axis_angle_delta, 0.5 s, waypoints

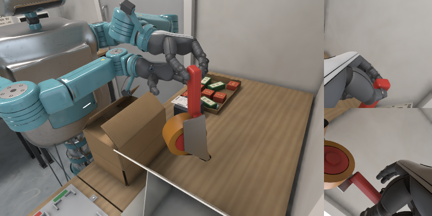R 580 103 400, 88 -48 0, 48 88 0, 81, tips 15 -1 125, 21 95 126, 4 95 125. L 641 100 457, 79 -42 -45, -46 -89 0, 16, tips 11 -29 124, 17 -59 125, 3 -61 125. Base. Camera 868 -232 645, -58 58 -57, 74 67 -6

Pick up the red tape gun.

right position: 1.4 -0.7 0.0; rotation: 0.61 -0.06 0.79 0.1; gripper: 8.1; thumb: 0.0 0.0 0.0; index: 0.0 0.0 0.0; middle: 0.0 0.0 0.0
left position: 0.5 -2.6 0.5; rotation: 0.12 -0.63 -0.77 0.8; gripper: 0.1; thumb: 0.7 -3.1 -1.3; index: 0.2 2.0 -0.9; middle: 0.1 1.1 -0.5
base: 0.0 0.0 0.0
